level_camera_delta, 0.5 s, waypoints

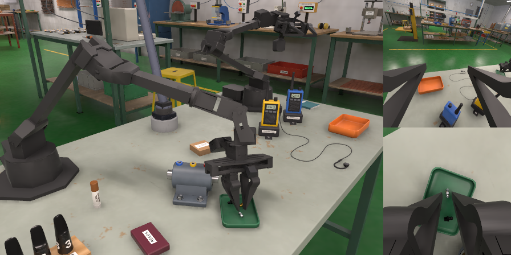R 106 420 556, 3 96 -27, -93 -7 -37, 15. L 428 129 1176, 43 25 -87, -88 -8 -47, 66. Camera 1250, 0 39 92, 100 0 0

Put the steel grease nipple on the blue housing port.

R499513499500501500499 L500500500500500500500
